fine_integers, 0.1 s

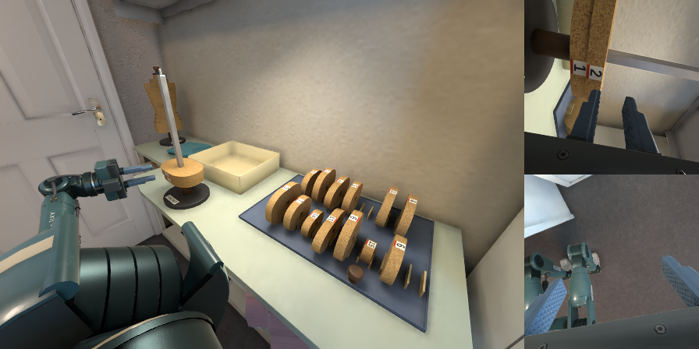R 300 -358 222, 0 0 -100, 0 -100 0, 110. L 160 706 146, 99 -14 -3, 2 -4 100, 26. Base. Head 50 28. Camera 88 70 425, 57 68 -47, 77 -64 0
30042,-35821,22184,31402,-13,-6,11000,16024,70580,14565,13169,11027,11141,2632,0,0,0,8721,4903

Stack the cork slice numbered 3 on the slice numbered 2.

30046,-35828,22171,31404,-11,-9,11000,15957,66898,16809,14795,10235,10397,3532,4,4,-2,8706,4895
